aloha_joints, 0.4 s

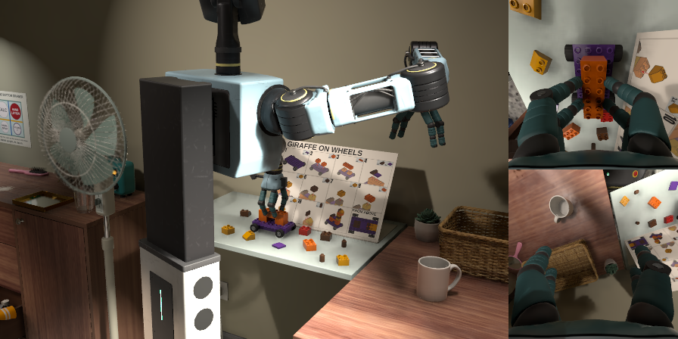R joints 112 52 -99 94 -76 98 132, 491 -256 388, 0 0 -100, 0 100 0, 112, tips 19 -66 131, 19 66 131, -19 66 131, -19 -66 131. L joints 80 53 -116 108 -108 61 78, 403 224 71, 0 0 -100, 95 30 0, 25, tips 19 21 130, 19 -20 131, -19 -20 130, -19 21 130. Torso joints 765. Base. Camera -842 -1188 721, 61 75 -26, 77 -64 0
[1.398, 0.923, -2.017, 1.878, -1.877, 1.056, 1.368, 0.22, 0.019, 0.021, 0.130, 0.019, -0.020, 0.131, -0.019, -0.020, 0.130, -0.019, 0.021, 0.130, 1.963, 0.914, -1.728, 1.648, -1.322, 1.706, 2.302, 1.00, 0.019, -0.066, 0.131, 0.019, 0.066, 0.131, -0.019, 0.066, 0.131, -0.019, -0.066, 0.131, 0.765, 0.000, 0.000, 0.000]

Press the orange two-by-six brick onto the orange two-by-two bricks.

[1.395, 0.922, -2.017, 1.874, -1.877, 1.052, 1.365, 0.71, 0.019, 0.056, 0.134, 0.019, -0.057, 0.134, -0.019, -0.057, 0.134, -0.019, 0.056, 0.134, 1.962, 0.913, -1.729, 1.646, -1.322, 1.706, 2.302, 1.00, 0.019, -0.066, 0.131, 0.019, 0.066, 0.131, -0.019, 0.066, 0.131, -0.019, -0.066, 0.131, 0.765, 0.000, 0.000, 0.000]
